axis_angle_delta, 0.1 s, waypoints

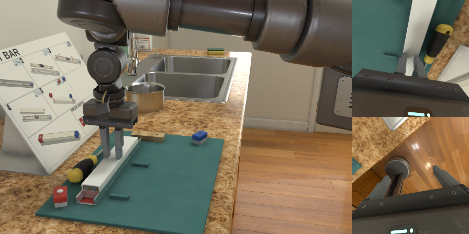R 406 -377 312, 0 0 -100, 0 -100 0, 110. L 533 299 50, 1 0 -100, 93 36 1, 18. Camera -13 859 427, 52 -78 -35, -83 -55 0

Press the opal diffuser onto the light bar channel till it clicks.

right position: 0.4 0.2 0.0; rotation: -0.24 0.60 -0.76 0.3
left position: -0.6 0.8 0.0; rotation: -0.24 0.63 -0.74 1.1; gripper: 4.7
